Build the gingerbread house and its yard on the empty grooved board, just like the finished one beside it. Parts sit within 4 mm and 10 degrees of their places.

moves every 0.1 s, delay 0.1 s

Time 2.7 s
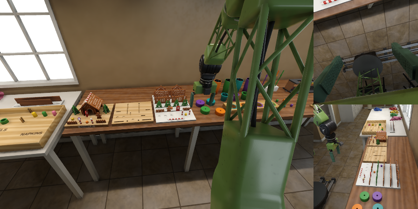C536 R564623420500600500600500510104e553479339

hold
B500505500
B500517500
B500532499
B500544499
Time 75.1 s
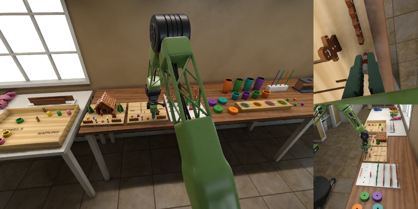C536 R494681455500600500510500400010e510522392

R500506500
hold
hold
hold
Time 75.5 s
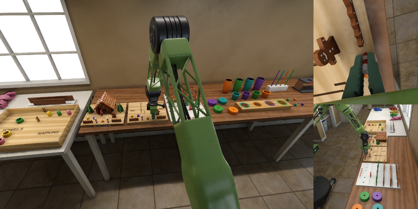C536 R494683455500600500510500400010e510524393

R500500500500500500514
hold
hold
hold
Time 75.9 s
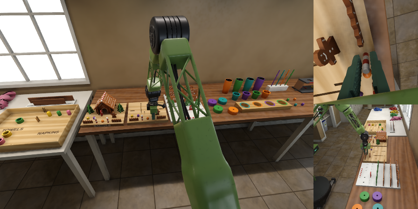C536 R494683455500600500510500400023e510524393

hold
hold
hold
hold
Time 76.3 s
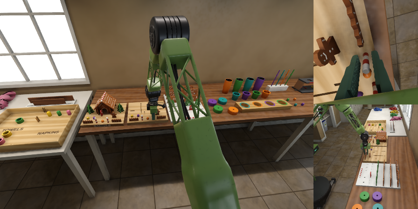C536 R494683455500600500510500400024e510524393

R500499500
R500493500
R500484500500500500497
R501475501
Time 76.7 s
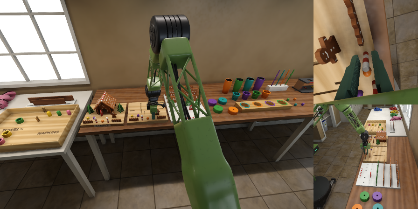C536 R494681455500600500510500400024e510523393

R504470504
R517473513
R531481524500500500497
R540490531
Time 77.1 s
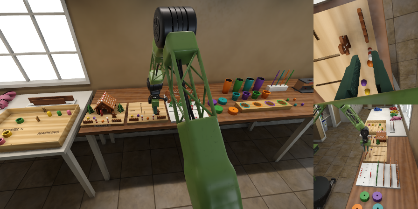C536 R499669459500600500510500401024e514517388

R541494532
R542497533
R542499533
R542500532
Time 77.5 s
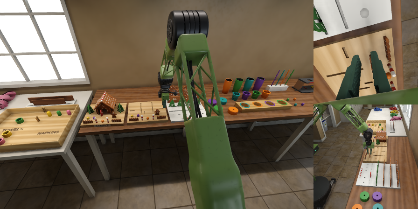C536 R517667473500600500510500401021e526520393

R542500533
R542501533
R541502532
R537501528
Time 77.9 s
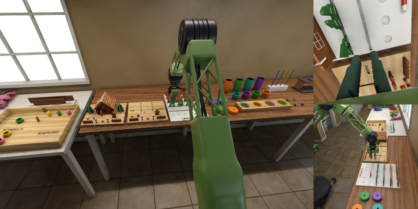C536 R535667487500600499510499401021e537526400

R533502525
R527503521
R522504517
R516504512
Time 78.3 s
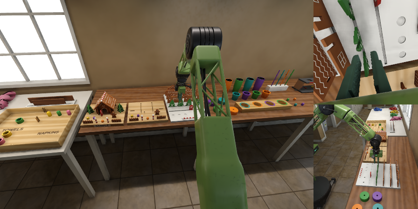C536 R548668497500600499510499401021e546534405

R510504508
R504504504
hold
hold
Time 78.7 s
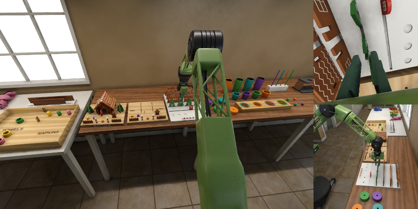C536 R552670500500600500510500401021e549537408

hold
R500505500
R499511500
R499518500
R500521499
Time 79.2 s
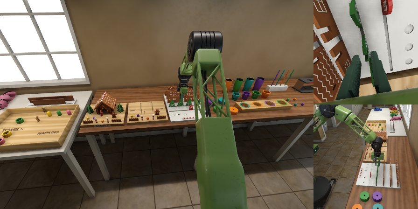C536 R552672500500600500510500401021e549538409

R500521499
R500518500
R500514500
R500509500
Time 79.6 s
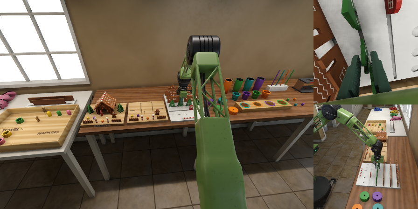C536 R552680500500600500510500401021e549543412

R500505500
hold
hold
R500500500500500500479
